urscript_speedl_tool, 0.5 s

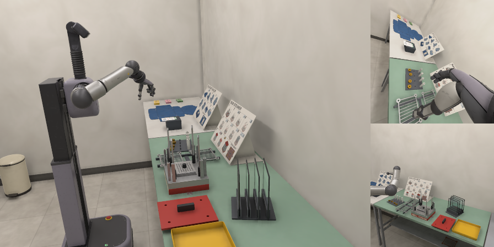R -232 331 1619, -10 99 13, 66 -4 75, 73, tips 13 -4 104, 20 82 105, 5 82 105, -8 34 55. Base. Camera 1503, -2 29 96, 100 6 0

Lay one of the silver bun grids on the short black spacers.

speedl(in_tool([-0.002, -0.001, 0.000, 0.00, 0.00, 0.00]), a=5)
rq_move(24)
set_thumb([0.000, 0.000, 0.000])
set_index([0.000, 0.000, 0.000])
set_middle([0.000, 0.000, 0.000])
set_ring([0.000, 0.000, 0.000])
set_base([0.000, 0.033, -0.038])
